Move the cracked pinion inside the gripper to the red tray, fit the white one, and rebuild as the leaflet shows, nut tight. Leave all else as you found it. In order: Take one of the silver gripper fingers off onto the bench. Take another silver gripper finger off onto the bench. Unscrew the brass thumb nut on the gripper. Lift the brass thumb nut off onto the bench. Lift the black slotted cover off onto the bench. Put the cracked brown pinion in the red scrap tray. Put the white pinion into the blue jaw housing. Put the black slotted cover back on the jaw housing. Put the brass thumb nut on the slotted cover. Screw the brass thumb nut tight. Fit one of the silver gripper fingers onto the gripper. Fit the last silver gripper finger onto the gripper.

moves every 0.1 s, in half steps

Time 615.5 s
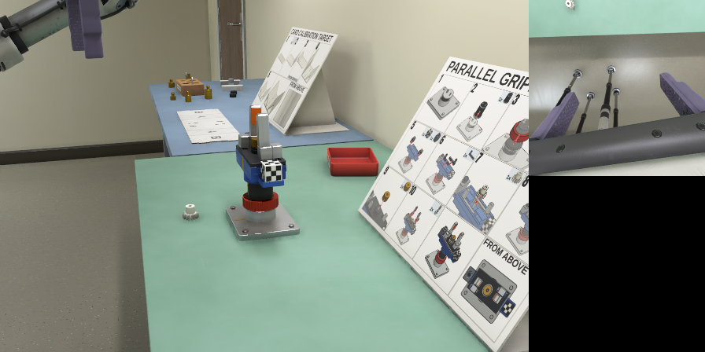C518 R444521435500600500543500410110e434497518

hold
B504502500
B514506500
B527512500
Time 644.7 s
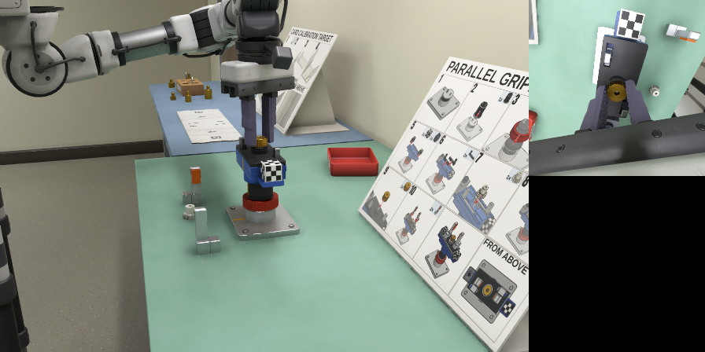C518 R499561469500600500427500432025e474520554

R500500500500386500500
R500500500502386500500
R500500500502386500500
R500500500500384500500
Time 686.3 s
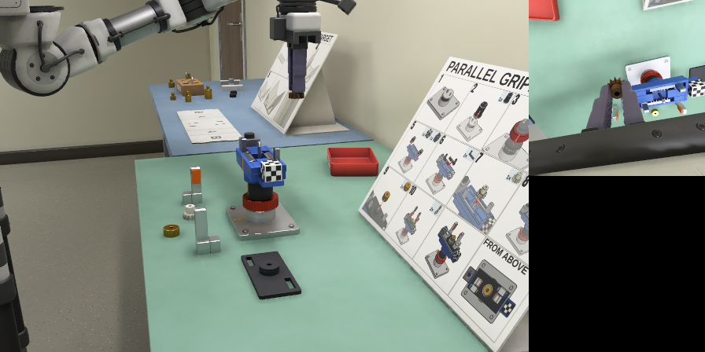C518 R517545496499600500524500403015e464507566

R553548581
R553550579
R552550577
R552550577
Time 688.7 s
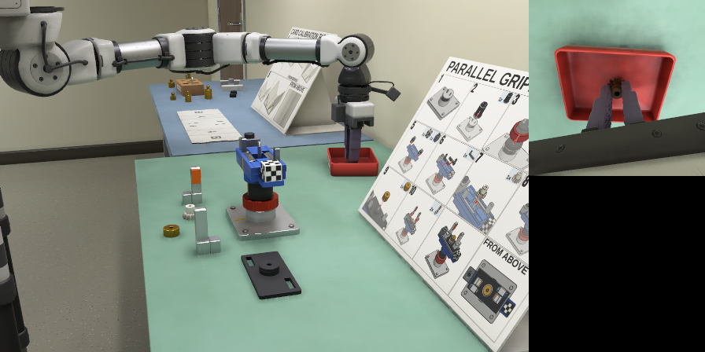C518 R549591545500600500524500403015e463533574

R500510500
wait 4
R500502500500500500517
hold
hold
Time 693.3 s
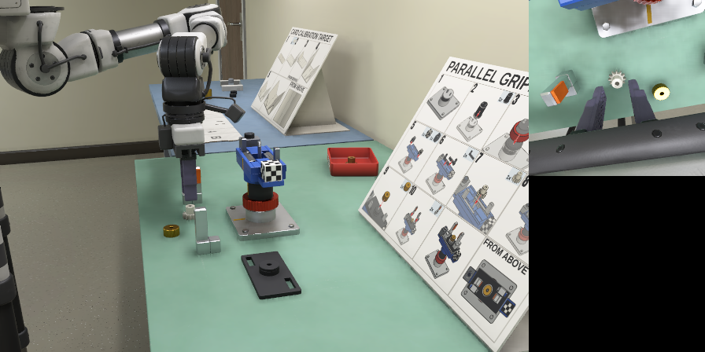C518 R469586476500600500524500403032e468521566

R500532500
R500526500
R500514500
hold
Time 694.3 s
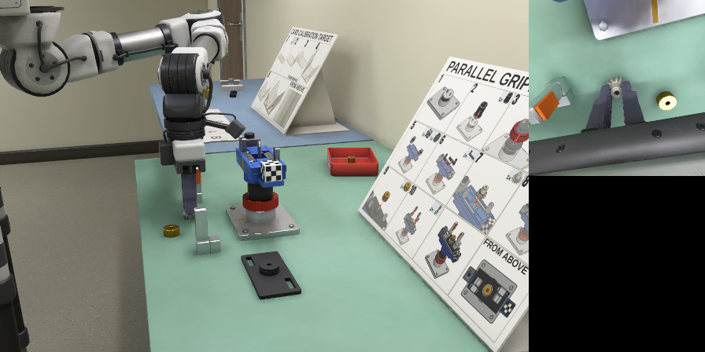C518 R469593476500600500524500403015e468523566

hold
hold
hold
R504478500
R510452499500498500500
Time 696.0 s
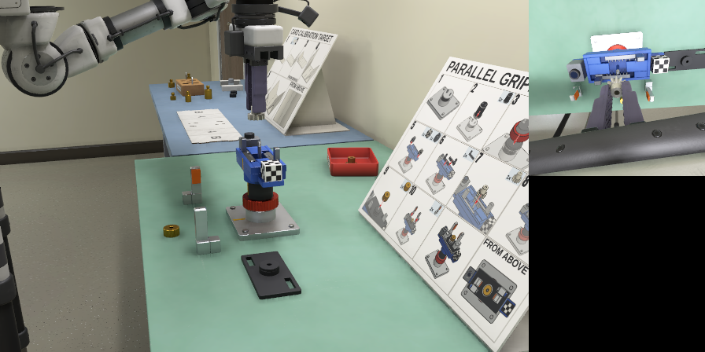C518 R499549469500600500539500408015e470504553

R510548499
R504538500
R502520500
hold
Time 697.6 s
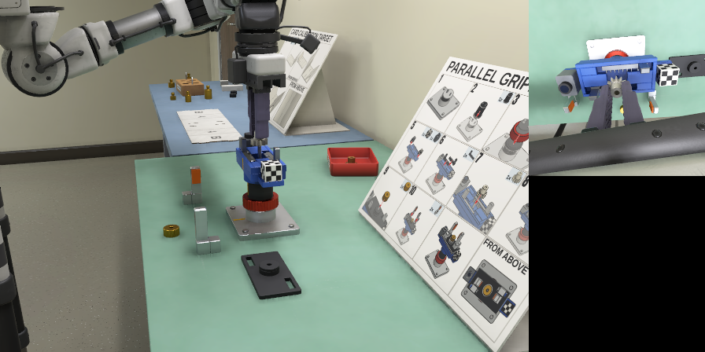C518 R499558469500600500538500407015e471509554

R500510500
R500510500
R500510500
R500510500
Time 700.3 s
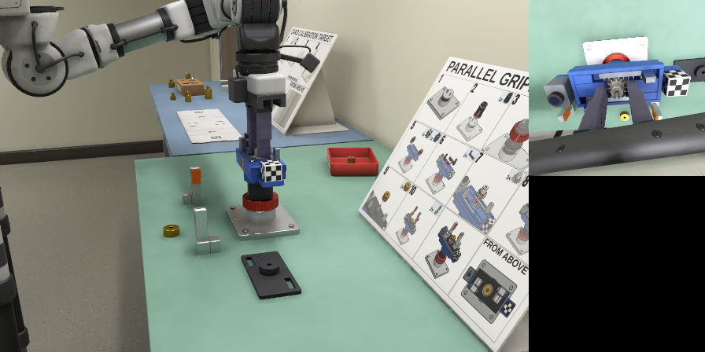C518 R499565469500600500537500407028e472512555

R500474500500500500516
R501450494
R504448459500502500500
R504466423500506500500
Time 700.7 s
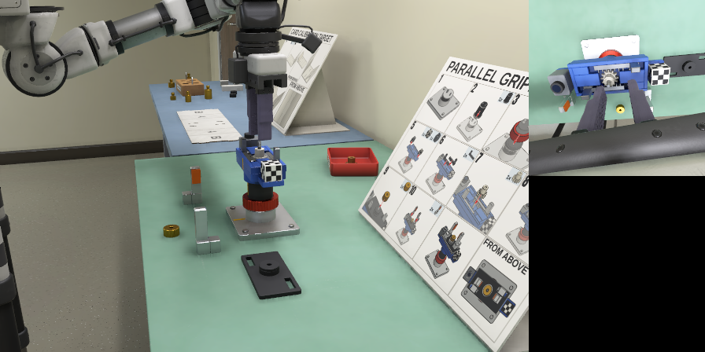C518 R500558466500600500537500407030e472508552

R505484401500508500500
R507496399500506500500
R509506398500506500500
R509514398500506500500
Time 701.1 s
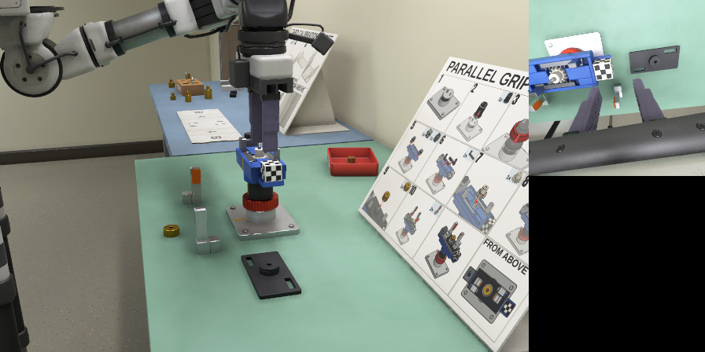C518 R502556443500600500532500405044e478508531

R507530401500506500500
R505546411500506498500
R504568429500506498500
R503584449498506498500
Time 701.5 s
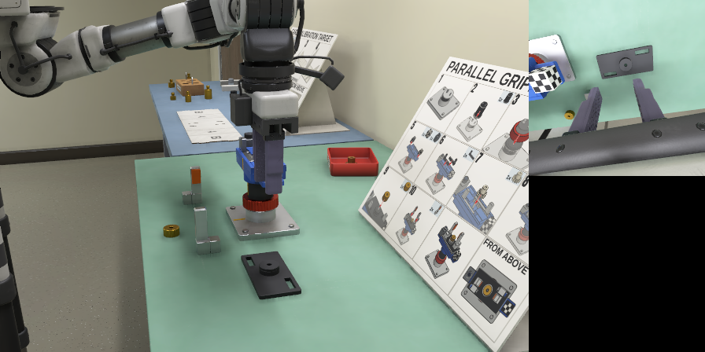C518 R503567426500600501528501404044e480513513

R503590472498506500500
R502582486498506500500
R501568494
R500554498500502498500
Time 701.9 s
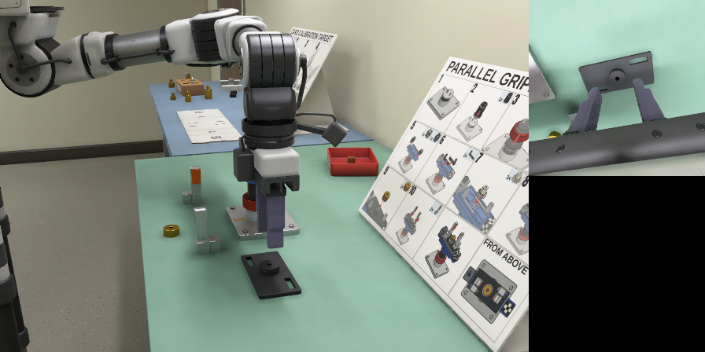C518 R503583423500600500525500403044e481521510

R500532500
hold
hold
hold
R498518500
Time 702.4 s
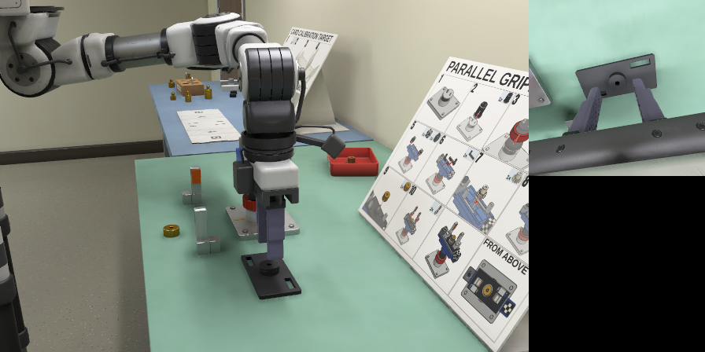C518 R503586423500600500524500403044e481523510

R498536498
R498542500
R500530500
R500516500
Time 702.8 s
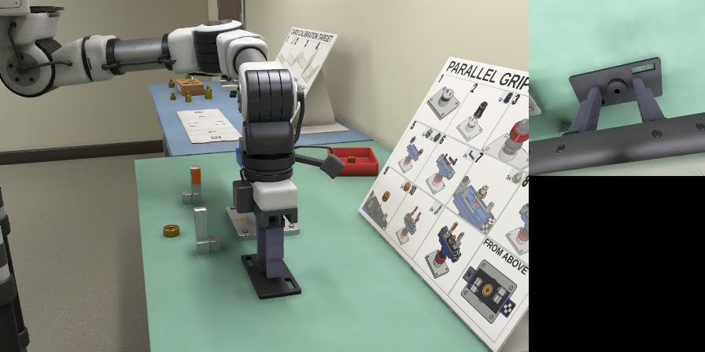C518 R503593423500600500524500403044e482527510

R500506500
hold
R500500500500500500460
R500500500500500500460
R500500500500500500460
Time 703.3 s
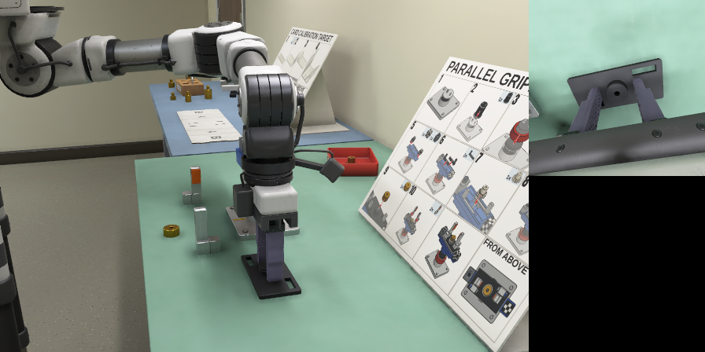C518 R503594423500600500524500403044e482527509

hold
R500500500500500500468
hold
hold
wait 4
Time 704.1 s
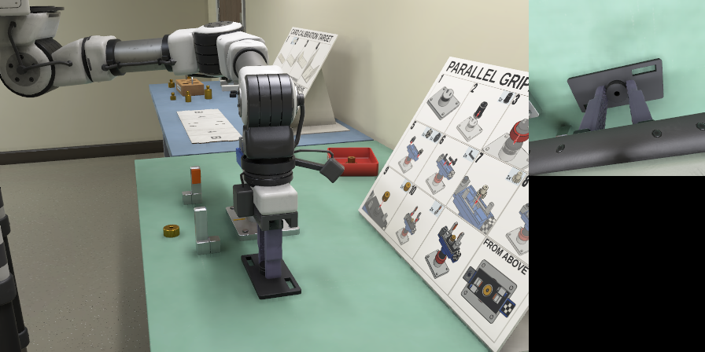C518 R503594423500600500524500403027e482527509

R498476500
R496450502
R489426507
R479416512
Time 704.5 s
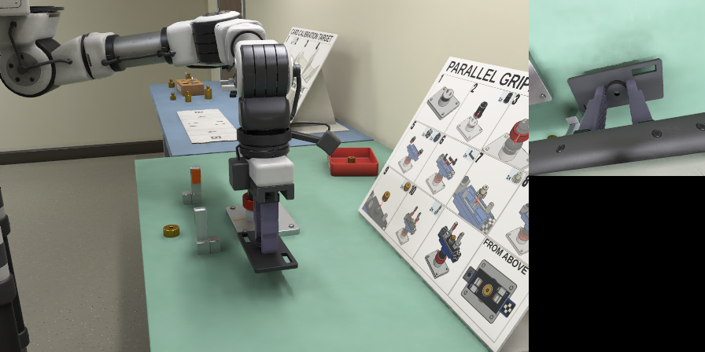C518 R501583423501600500524500403027e481523511

R470408517
R464406522
R459406527
R459408531
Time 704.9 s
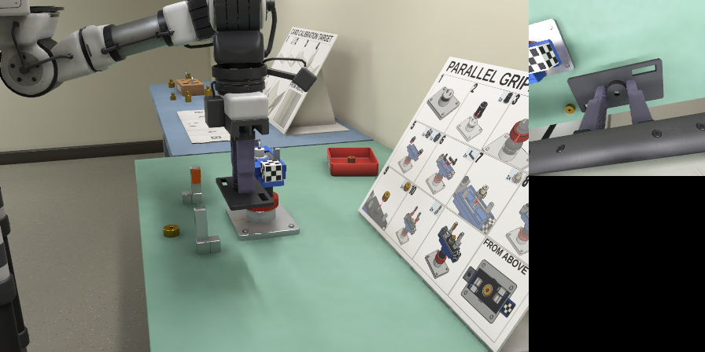C518 R493563428501600500524500403027e480512516

R464414544
R474422559
R492438577
R512456589
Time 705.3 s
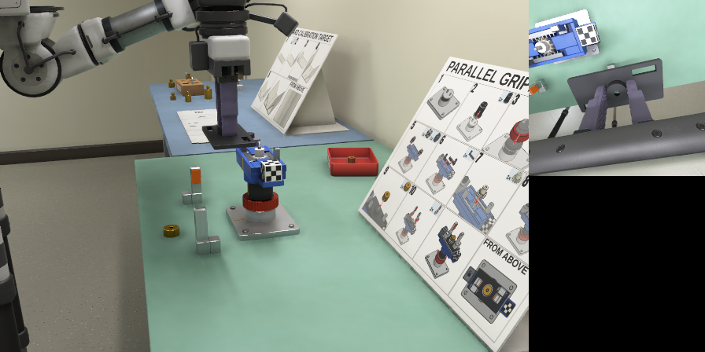C518 R489548442501600500524500403027e477504528

R526476596
R534494597
R536508593
R533518583
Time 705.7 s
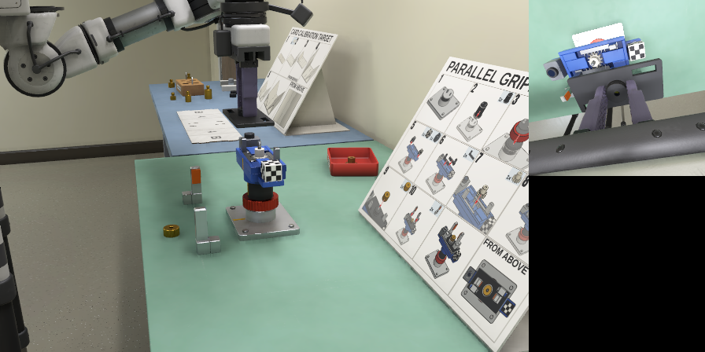C518 R496547461500600500524500403027e473504545

R527530563
R519540542
R510540521
R503534508
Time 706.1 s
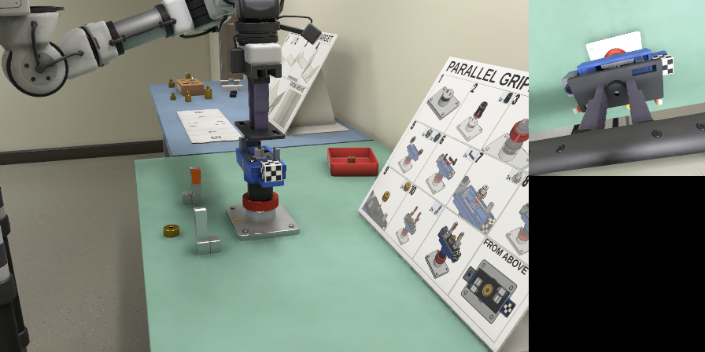C518 R499555469500600500524500403027e471509554

R500518502
R500506500
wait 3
R500502500
R500506500
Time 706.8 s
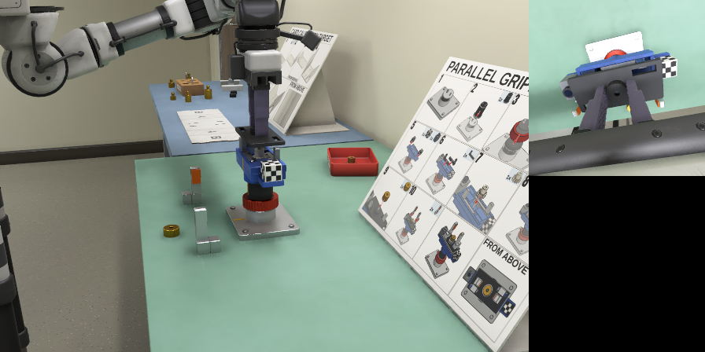C518 R499557469500600500524500403027e472510554

R500508500
R500506500
R500506500
R500506500
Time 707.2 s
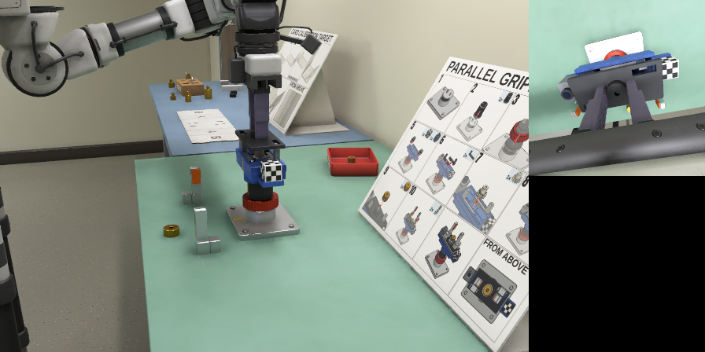C518 R499558469500600500524500403027e472511554

R500506500
R500506500
R500506500
R500508500
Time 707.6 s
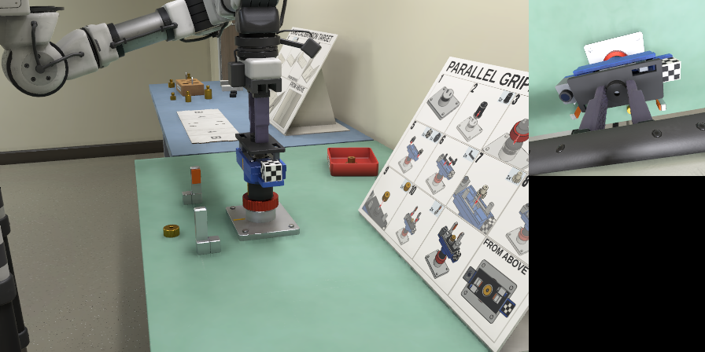C518 R499560469500600500524500403027e472512554

R500510500
R500510500
R500510500
R500510500
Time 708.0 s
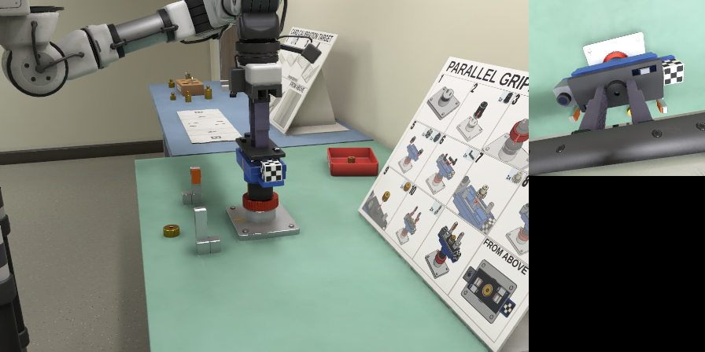C518 R500562469500600500524500403027e472513554

R500510500
R500508500
R500510500
R500510500
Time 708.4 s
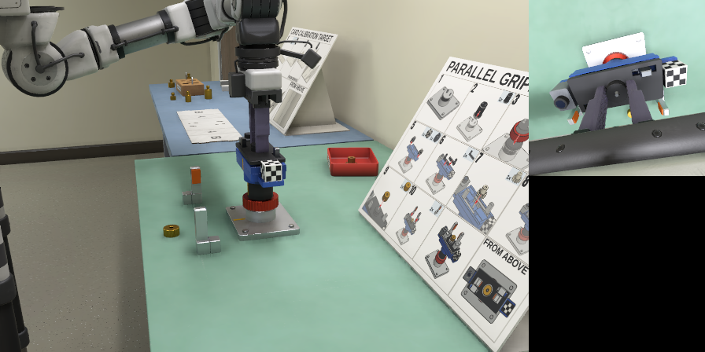C518 R500564469500600500524500403027e472514555

hold
hold
R500502500500500500511
hold
hold
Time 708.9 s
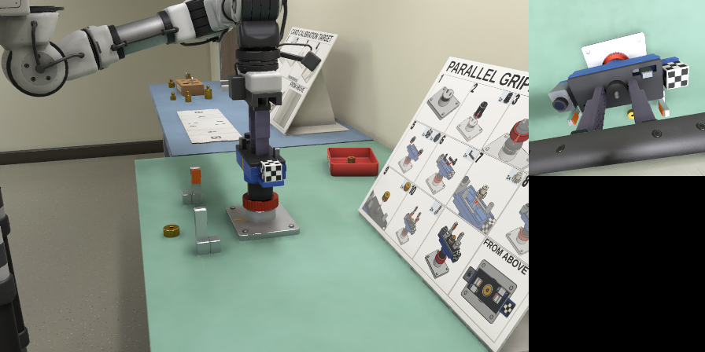C518 R499565469500600500524500403037e472514555

hold
hold
hold
R500472498500500500504
R492448497500498500500
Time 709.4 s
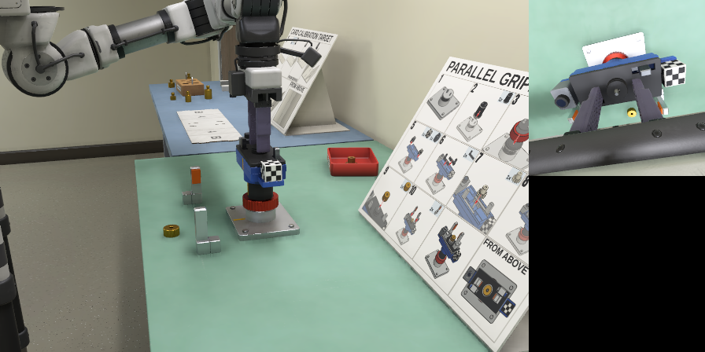C518 R500561469500600500524500403042e472513554

R463454488500496500500
R432480481500492500500
R415510475500490500500
R413528473500490500500
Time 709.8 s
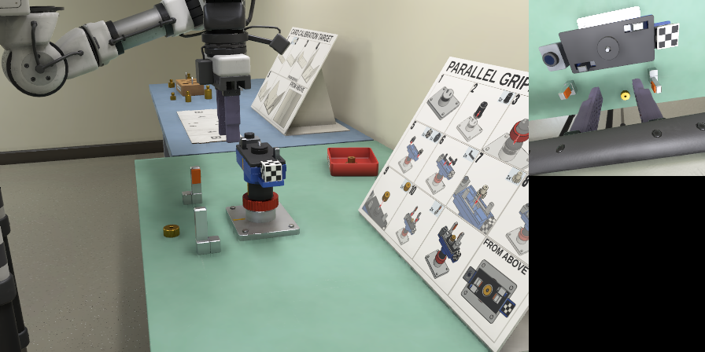C518 R485559465501600500530500405042e471509554

R413542473500490502500
R417550475500490502500
R425560478500490502500
R438570483498490500500
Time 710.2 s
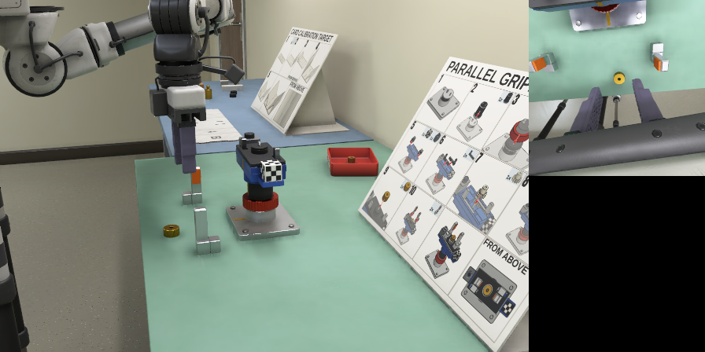C518 R469570460500600501537500407042e473510550

R456574487498490500500
R475572493500492500500
R487564495500494502500
R494552499
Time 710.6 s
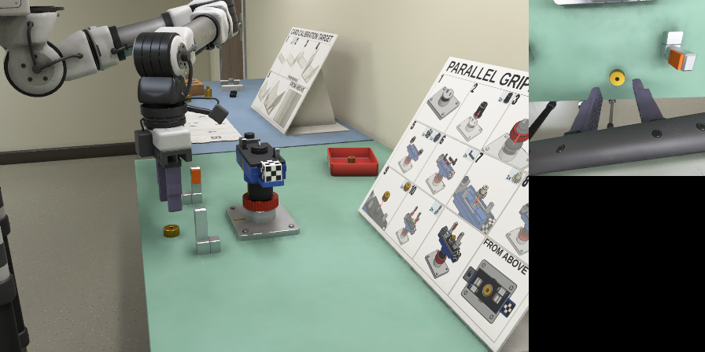C518 R464585458500600500542500409042e476515547

R498530498
hold
hold
hold
R500518502
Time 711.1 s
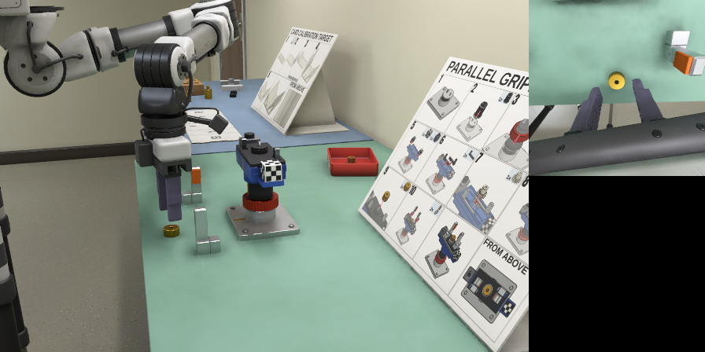C518 R464587458500600500542500409042e476517546

R500538500
R500542500
R502532500
R500516500500498498500
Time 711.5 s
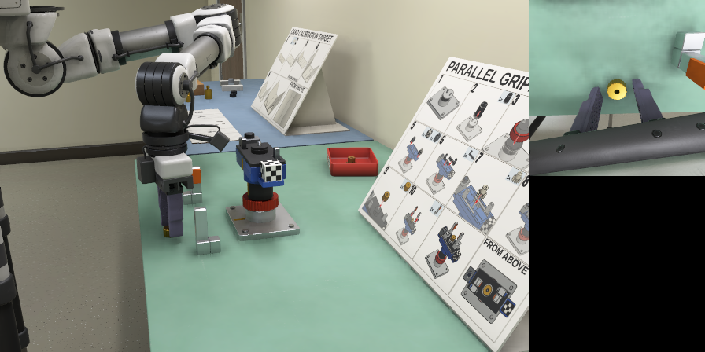C518 R464595458500600500542500409042e477521546

R500506500
R500500500500500500500
R500500500500500500460
R500500500500500500460
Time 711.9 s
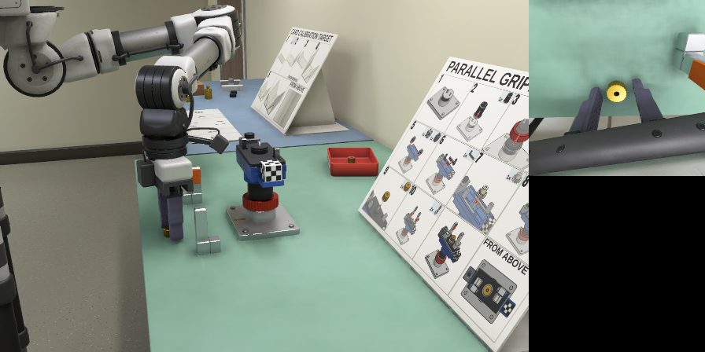C518 R464595458500600500543500410042e477521545

R500500500500500500460
hold
R500500500500500500470
hold
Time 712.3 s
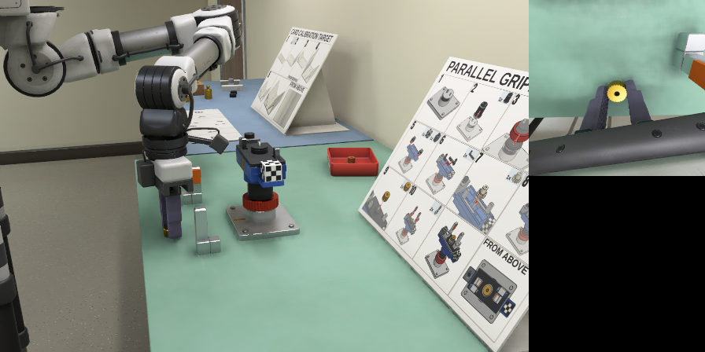C518 R464595458500600500543500410025e477521545

hold
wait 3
R504478502500496500500
R510454503500490500500
R523434508500478500500
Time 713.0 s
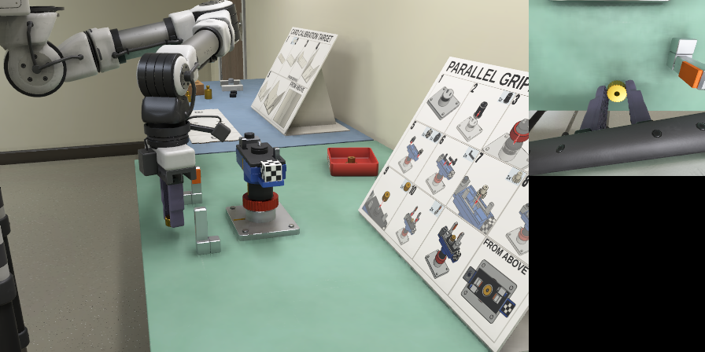C518 R465589458500600500547500412025e477518546

R533428511500470500500
R542424514500466500500
R546424515500466500500
R550424515500466500500
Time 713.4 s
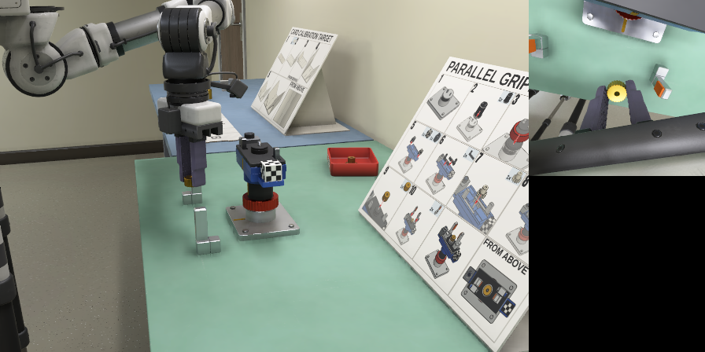C518 R473575461500600500565500424025e473510551

R550424515502466500500
R550424515502466500500
R550426515500466500500
R554428516500464500500
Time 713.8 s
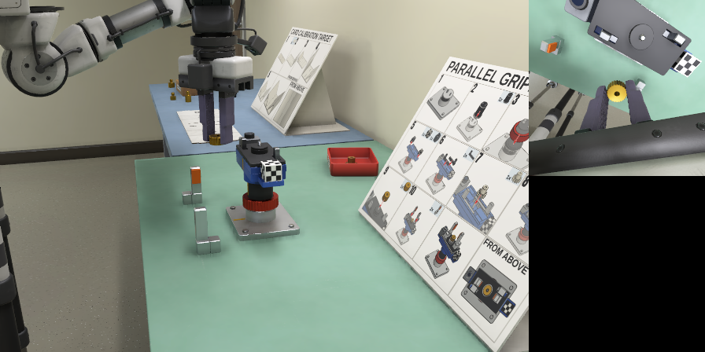C518 R485557465500600500584500445025e469503553

R558434518500464500500e494488501
R564454519500466500500e506514499
R564482519500468500500e508518499
R548516515502472500500
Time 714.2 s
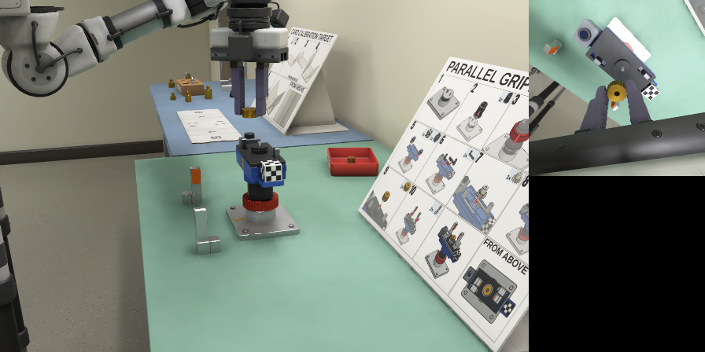C518 R498549469499600500595501467025e469503553

R527540507502476498500
R510546501500484498500
R502536500
R500520500500498500500
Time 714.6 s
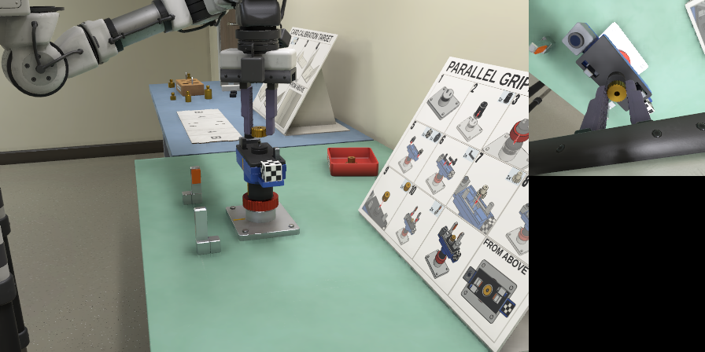C518 R500558469500600500597500476025e470506554

hold
R500500500
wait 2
R500502500
R500506502
R498506502
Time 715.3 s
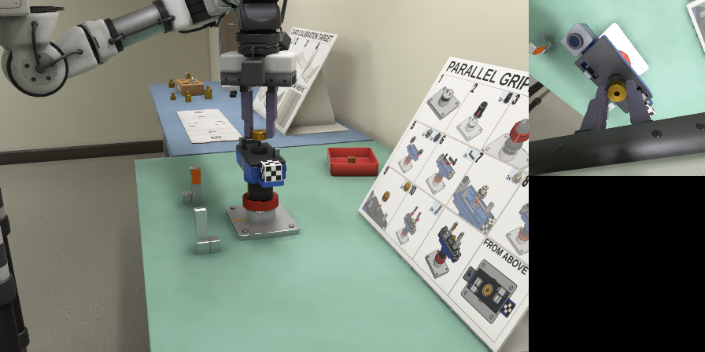C518 R500559469500600500597500477025e470506554

R498506500
R500506500
R500506500
R500506500
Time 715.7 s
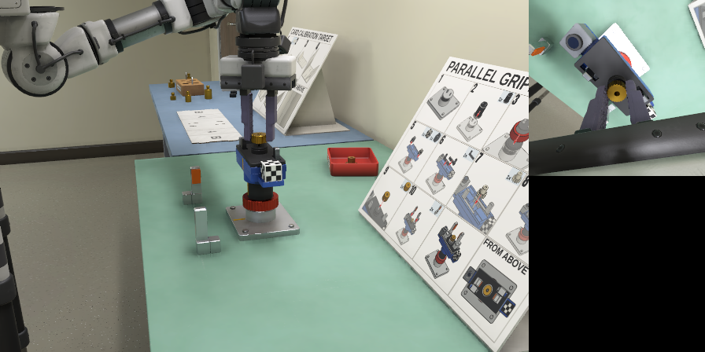C518 R500560470500600500597500477025e470507554

hold
R500502500
hold
hold
R500502500500542500500
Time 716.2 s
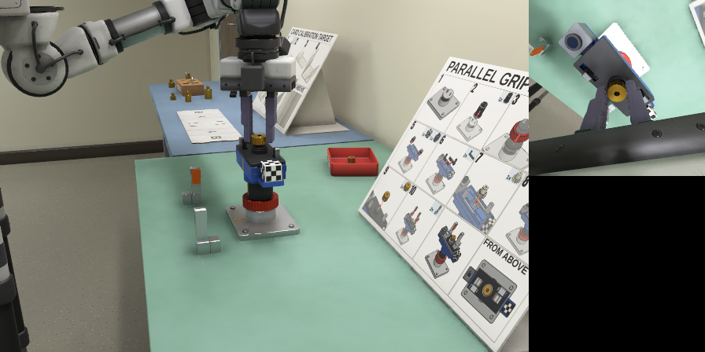C518 R500560469500600500597500474025e470507554

R502502500500586500500
R502502500500606500500
R502502500500608500500
R502502500500608500500
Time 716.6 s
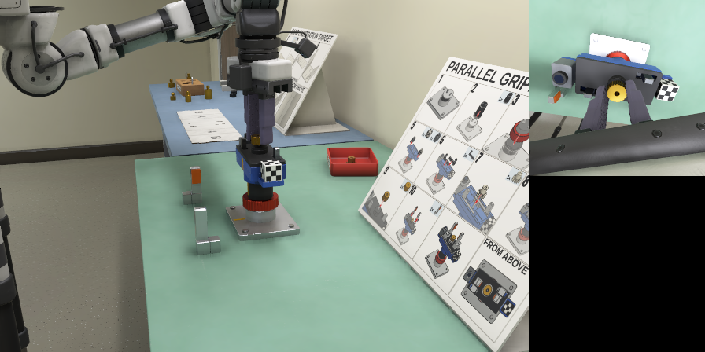C518 R500560469500600500553500415025e472512554

R502502500500608500500
R500502500500608500500
R500502500500608500500
R500502500500608500500e500498500
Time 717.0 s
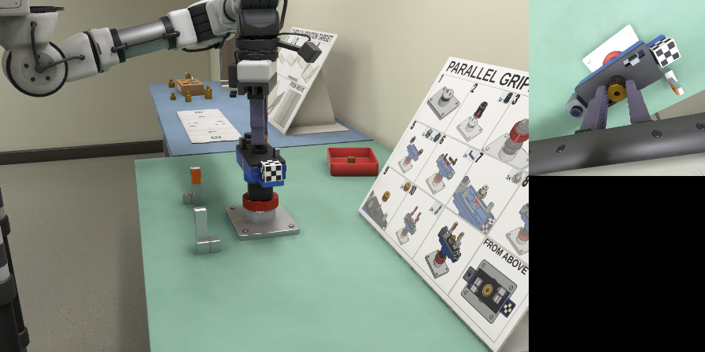C518 R500560469500600500477500403025e473517554

R500502500500608500510e498492500
R500502500500608502508
R500502500500600502500
R500502500500564500500
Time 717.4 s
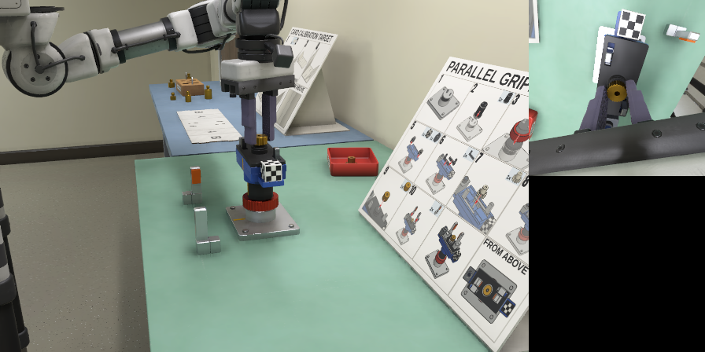C518 R500561469500600501418500443033e474518554

R500502500498526500500
R500500500
hold
hold
hold
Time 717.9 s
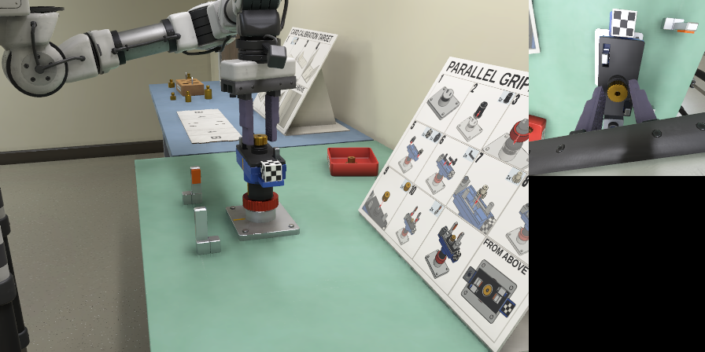C518 R500561469500600500415500447033e474519554

R500500500502452500500
R500500500502406500500
R500500500500386500500
R500500500500386500500
